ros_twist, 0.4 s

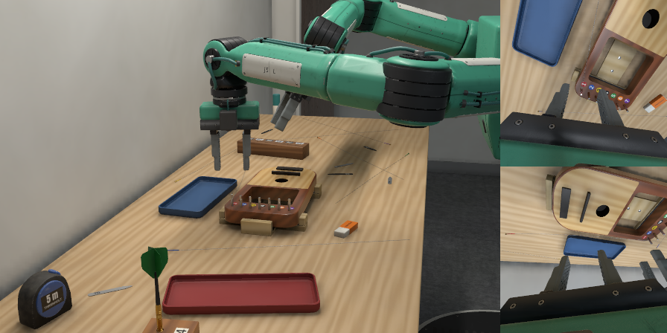R 592 221 162, 46 17 -87, -35 94 0, 45. L 650 412 119, -1 0 -100, -98 -18 1, 46. Base. Camera 339 1514 462, 23 -93 -29, -97 -23 -2

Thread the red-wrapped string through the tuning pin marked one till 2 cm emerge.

right_twist: {linear: {x: 0.000, y: -0.002, z: 0.082}, angular: {x: 0.01, y: 0.00, z: 0.00}}
right_gripper: {position: 0.050}
left_twist: {linear: {x: 0.005, y: -0.022, z: 0.134}, angular: {x: 0.00, y: 0.00, z: 0.00}}
left_gripper: {position: 0.051}
cmd_vel: {linear: {x: 0.000, y: 0.000}, angular: {z: 0.000}}
